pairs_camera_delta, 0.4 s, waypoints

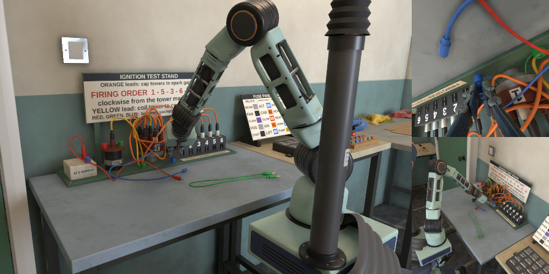R -120 58 1193, -22 44 87, -96 4 -27, 11. Base. Camera 387, 2 -97 -23

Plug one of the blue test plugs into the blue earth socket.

grip=+15
